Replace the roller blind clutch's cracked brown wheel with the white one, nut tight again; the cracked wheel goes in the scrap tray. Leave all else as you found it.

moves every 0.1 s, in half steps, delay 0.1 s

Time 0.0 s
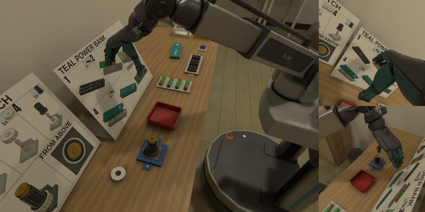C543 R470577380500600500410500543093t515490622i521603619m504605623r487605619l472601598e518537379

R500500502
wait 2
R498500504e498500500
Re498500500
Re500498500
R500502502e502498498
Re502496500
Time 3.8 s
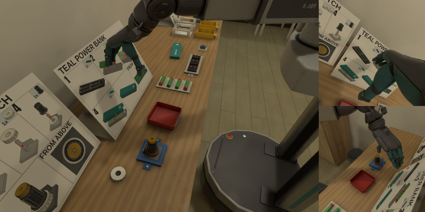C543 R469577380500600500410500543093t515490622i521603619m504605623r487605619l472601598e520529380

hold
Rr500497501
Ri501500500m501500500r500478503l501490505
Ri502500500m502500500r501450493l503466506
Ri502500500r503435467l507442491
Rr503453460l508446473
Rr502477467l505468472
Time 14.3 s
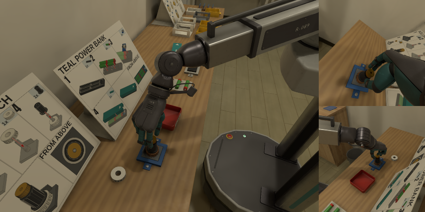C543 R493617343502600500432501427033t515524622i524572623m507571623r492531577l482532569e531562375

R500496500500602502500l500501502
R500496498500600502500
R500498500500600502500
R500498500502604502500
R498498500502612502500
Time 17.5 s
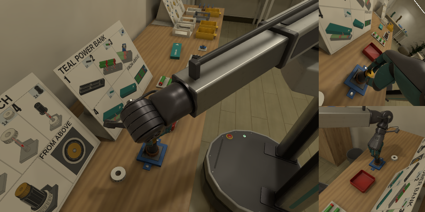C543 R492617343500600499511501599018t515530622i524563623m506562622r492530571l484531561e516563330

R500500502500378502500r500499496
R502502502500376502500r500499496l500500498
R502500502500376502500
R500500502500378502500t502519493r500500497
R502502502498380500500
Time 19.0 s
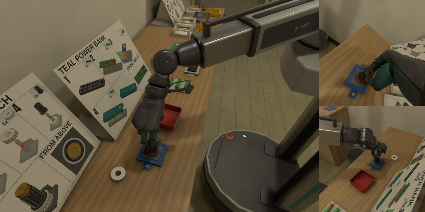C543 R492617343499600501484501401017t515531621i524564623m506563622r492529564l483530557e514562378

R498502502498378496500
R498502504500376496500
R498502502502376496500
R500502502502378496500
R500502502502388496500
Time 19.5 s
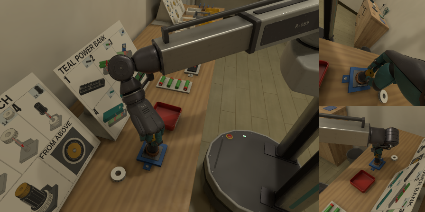C543 R492617343498600500581501441017t515531622i524564623m506563622r492529564l483530557e490563363

R500500502502408496500
R500500502502442498500
R500500502502474498500
hold
hold
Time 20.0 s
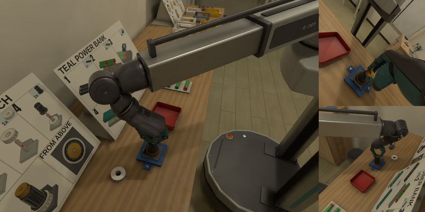C543 R492617343500600500600500494018t515530622i524563623m506563622r492529564l483530557e487563351

R500500502500504500500t501512496i499493498m500494498
R500500502500510500500t500503500i500498500m500499500r500500499
R500500504500528500500t500499500i500501500m500501500r500500499
R500500504500550500500r499500500
R498500504498580502500i500501500m500501500r499500500
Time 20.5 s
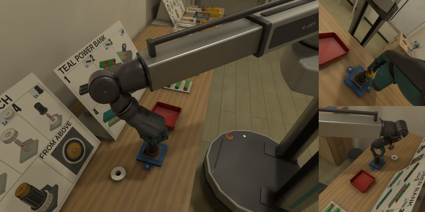C543 R492617343500600501598500480021t514528622i524564623m506564623r493529564l483530557e488563356

R498500502498604502500t501500500i500502500m500501500r500500499
R500498504498618500500t501497500i500504500m500504500r500500499
R500498504498620500500t501495500i500507500m500507500r500500503l500500505
R500498504498618502500m500506500r499501506
R500498502498618502500t500498500i500503500m500503500l500501509
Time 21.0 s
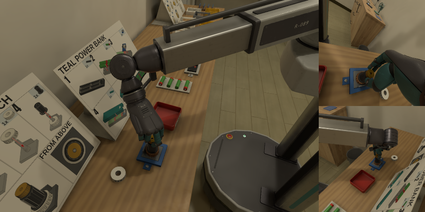C543 R492617343501600501540501408031t515524622i524570623m506570623r492529567l482530559e504563375

R502498504498618502500l500501506
R502498504498620502500r500501503
R500498502498616504500r500501503l500501502
R500498502500614504500r500501503l500501502
R500498502500606504500r500501503l500501502
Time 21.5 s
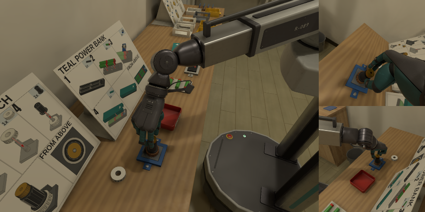C543 R493617343502600501440501420033t515523622i524572623m506572623r492531574l482531566e531562375

R500496500500602504500l500501502
R500496500500600504500r500500503l501501504
R500498500500600504500
R498498500502606502500l500500502
R498498500502610502500l500500501
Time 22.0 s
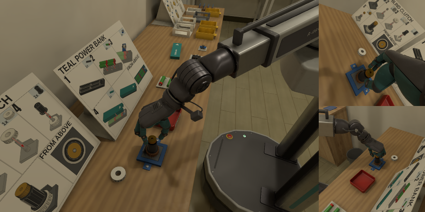C543 R493617343501600499400501500033t515523622i524572623m506572623r492531578l482532570e541562358

R498498500502616502500
R498498500502618502500
R496498502502620500500
R496498502502620500500
R498498500502620498500
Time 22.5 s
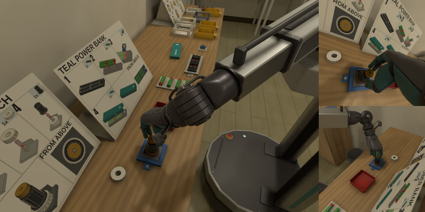C543 R493617343499600498450501586033t515523622i524572623m506572623r492531578l482532570e528562335

R498500500502618498500
R498500502502614498500
R498500502500602498500
R498498502500580496500
R498498504500544496500
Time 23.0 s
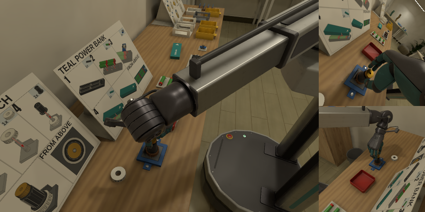C543 R493617343498600500544501590033t515523622i524572623m506572623r492531578l482532570e504563331

hold
hold
Rt500501500i500496500m500499500
Rt500504500i500493500m500496500
Rt500508500i500492500m500492500
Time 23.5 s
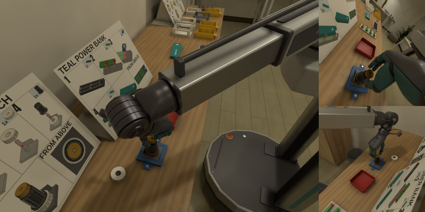C543 R493617343500600500554500584031t515524622i524570623m506571623r492531578l482532570e502563331

Rt500510500i500492499m500490500
Rt500505500m500495500
Rt501502500i500498500m500499500
Rt501509497i499495499m500497498r500499498l501500499
Rt502517494i498491498m500493497r500499496l501499496
Rt502521492i498488497m500491496l502499496
R500500502500488500500r500499496l502499496
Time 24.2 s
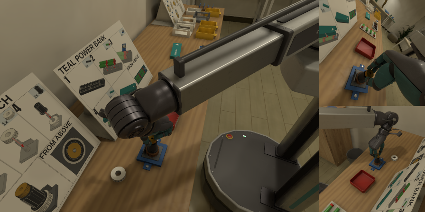C543 R493617343500600500554500584018t515530622i524563623m506563623r492531576l482532568e501563331

R500500502500468500500i498487497m499490496r500499496l501499496
R500500502500442500500t502520492r500499496l501499496
R500502502500420500500r500499496l501499496
R500502502500400500500r500499496l501500497
R502500500500384500500i498489497m500492497r500499496l501500497
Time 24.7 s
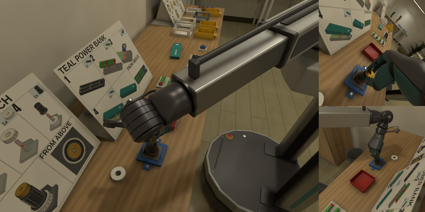C543 R492617343500600500511500599017t515530622i524562623m506562622r492529571l484530561e516563330

R502500500500378502500r500499496
R502500502500378502500r500499496l500500498
R502500502498376502500
R502500502498376500500
R502502502498378500500r500500497l500501499
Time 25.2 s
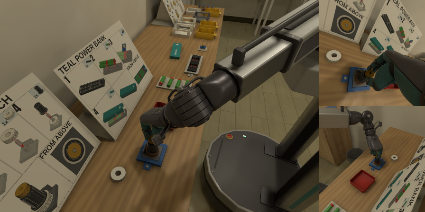C543 R492617343501600500417501556017t514530622i524562623m506562623r492528566l484530558e538562348

R502502502498384502500
R502502504498390502500
R500502504498398500500
R498502504498400500500
R498502504498398500500r499501498
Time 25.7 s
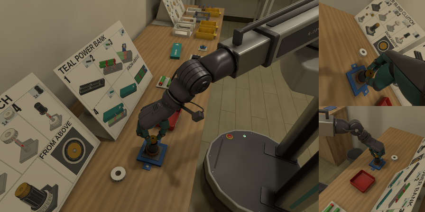C543 R493617343501600502408501460017t514530622i524562623m506563623r492528564l483531556e537562369

R500502504496396498500
R500502504496388496500
R498502504498382496500
R498502504498378498500
R498502502498376498500
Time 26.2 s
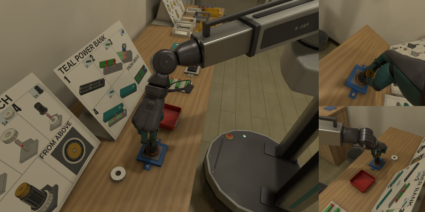C543 R492617343499600501483501401017t514530622i524562623m506563623r492528564l483531556e514562378

R498502502500376496500
R498502502500376496500t505520493m500491496
R498502502500378496500
R498502502502376496500
R498500502502388496500
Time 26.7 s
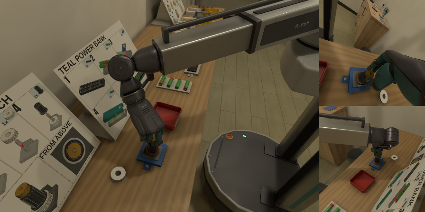C543 R492617343499600500581501441017t515530622i524562623m506562622r492528564l483531556e490563363

R498500502502408498500
R498500502502442498500
R498500502502476498500
hold
R500500502
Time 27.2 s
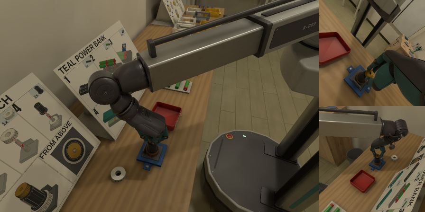C543 R492617343500600500600500493017t516530622i524562623m506562622r492528564l483531556e487563351

Rt502519493i498490497m500493497
R500498502500502500500t501509498i499495499m500497499r500500499
R500498502500504500500t501500500i500501500m500501500r500500499
R500498502500522500500t500499500r499500500
R498500504498544500500i500501500m500501500r499500500
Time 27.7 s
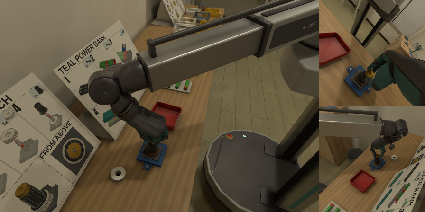C543 R492617343500600501599500487021t515528622i525563623m506563622r492528564l483531556e487563353

R498500504498572500500i500501500m500501500r500500499
R498500504498598500500t500499500i500502500m500502500r500500499
R500498504498614500500t500495500i500507500m500505500r500500502l500500502
R500498504498618502500t500494500i499509500m500508500r500501505l500499505
R500498504498620502500t500497499i499506499m500506500r500501505l500500506
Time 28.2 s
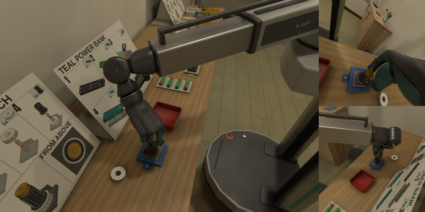C543 R492617343500600501555501417031t515524622i524570623m506569623r492528567l483531558e497562372

R502500502498620502500m500502500r500502509l500501510
R502500504498618502500t500501500
R502498504498618502500r499502506
R500496504498616502500
R500498502500616504500l500501502
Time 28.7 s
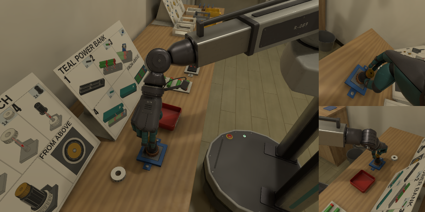C543 R492617343502600501454501411033t515523622i524572622m506571623r491531577l482531568e524562378

R500498500500610504500i500499501r500500501l500501502
R502498500500602504500l500501502
R502498500500600504500
R500498500500600504500l500500502
R498498500502602502500
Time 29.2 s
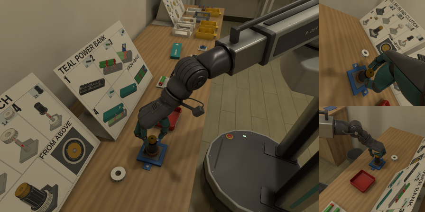C543 R493617343501600499401501485033t515523622i524571623m506571623r491531578l482532570e541562363

R498498500502610502500l500500501
R498498502502616502500
R498498502502616502500
R496498502502618500500
R498500500502620500500
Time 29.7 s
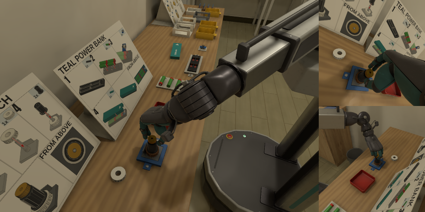C543 R493617343500600498435501576033t515523622i524571623m506571623r491531579l482532570e534562340

R498500500502620498500
R498498500502618498500
R498498502502616498500
R498500504502606498500
R498500504500590496500
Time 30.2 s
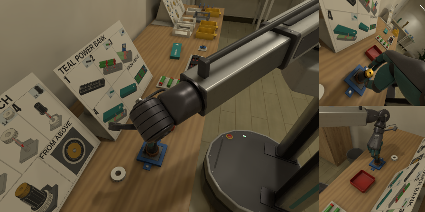C543 R493617343498600500533501595033t515523622i524571623m506571623r491531579l482532570e509563330

R498498502500556496500
hold
R500498502500504498500
hold
Rt500502500i500495500
Rt500505500i500492500m500496501
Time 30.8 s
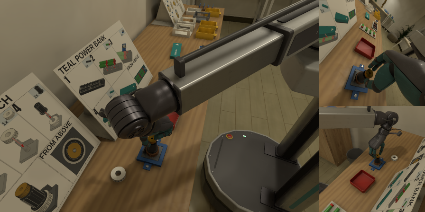C543 R493616343500600500555500584033t515523622i524571623m506571623r491531579l482532570e502563331

Rt500508500i500491499m500492500
Rt500505500i500493499m500490500
Rt500500499i500498500m500494500
Rt500503499m500499500
R498500502t501511497i499495499m500498498r500499497l501500498
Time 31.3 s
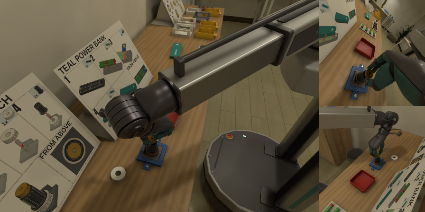C543 R493616343500600500555500584021t515527622i524564623m506563623r491531579l482532570e501563331

Rt501517495i499492498m500495497r500499496l502499496
R500500502500498500500t501515495r500499496
R500500504500482500500i499491498r500499496l502499496
R500500504500462500500i498491498m499494498r500499496l501499496
R500502502500438500500r500499496l501499496
